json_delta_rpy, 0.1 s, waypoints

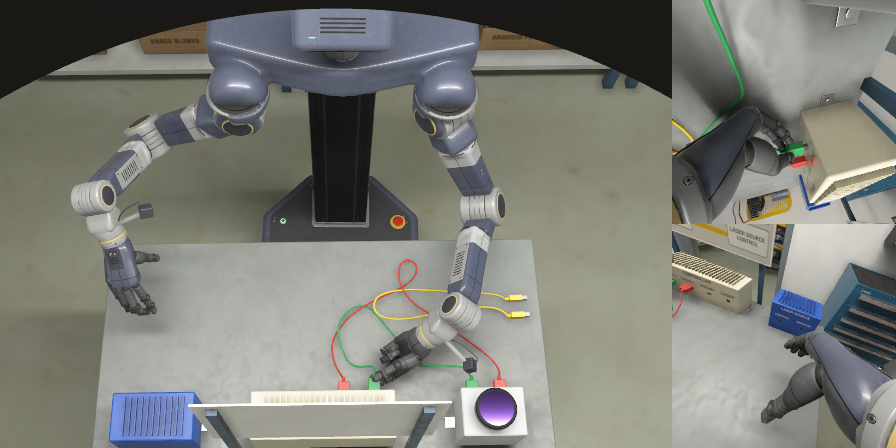R 401 -402 148, 0 37 -93, 100 0 0, 96, tips 15 -12 123, 21 106 124, 4 106 125, -13 107 122, -28 104 102. L 577 83 50, 52 -85 -7, 10 -2 100, 6, tips 15 -35 124, 24 -57 125, 7 -56 126, -10 -43 56, -22 -42 51. Base. Camera 1004 -3 1866, -40 0 -92, -1 100 0

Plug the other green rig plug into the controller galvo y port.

{"right": {"position": {"x": 0.4, "y": -0.6, "z": -0.4}, "rotation": {"roll": -0.2, "pitch": 0.2, "yaw": 0.0}}, "left": {"position": {"x": 14.4, "y": 2.3, "z": 8.5}, "rotation": {"roll": 0.0, "pitch": -0.1, "yaw": 0.2}, "grip": 0.00, "thumb": {"thumb_x": 5.0, "thumb_y": -37.0, "thumb_z": -18.0}, "index": {"index_x": -3.4, "index_y": 17.9, "index_z": -8.1}, "middle": {"middle_x": -2.2, "middle_y": 18.0, "middle_z": -10.0}, "ring": {"ring_x": 0.1, "ring_y": 0.1, "ring_z": -0.4}, "little": {"little_x": 0.6, "little_y": 0.9, "little_z": 0.3}}, "base": {"forward": 0.5, "left": 0.0, "turn_left": -0.1}}
